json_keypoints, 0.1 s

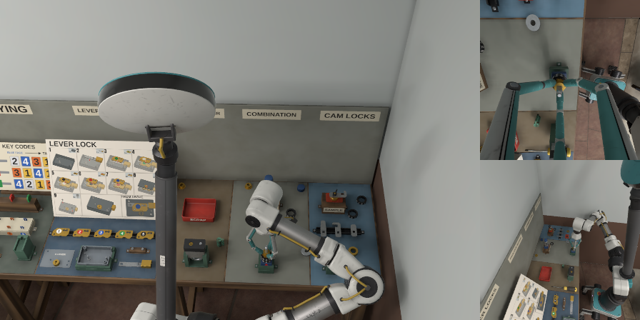R 489 -207 97, -2 0 -100, -94 35 1, 18, tips 0 -16 199, 12 7 199, -14 8 199. Base. Camera -489 -403 1668, 64 18 -74, 23 -97 -3
{"arm": {"points": [490.7, -206.9, 217.3, 506.6, -214.0, 97.0, 471.2, -200.9, 97.5], "thumb": [0.0, -16.0, 198.8], "index": [12.2, 7.1, 199.4], "middle": [-13.7, 7.7, 199.2]}, "base": [0.0, 0.0, 0.000]}

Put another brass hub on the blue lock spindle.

{"arm": {"points": [490.9, -206.9, 207.9, 499.9, -211.3, 87.8, 478.6, -203.4, 88.1], "thumb": [0.0, -9.9, 197.1], "index": [3.0, 1.7, 195.7], "middle": [-5.3, 3.1, 196.1]}}
